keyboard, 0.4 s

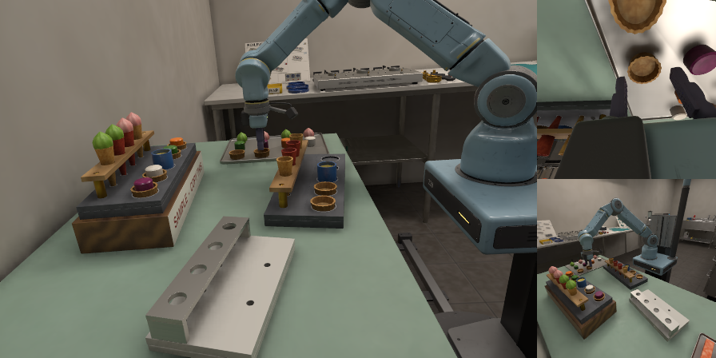R -43 283 967, 0 100 -1, 4 1 100, 54. Base. Camera 1186, -3 37 93, 100 8 0

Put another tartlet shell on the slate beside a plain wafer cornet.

> a1 f16 w2
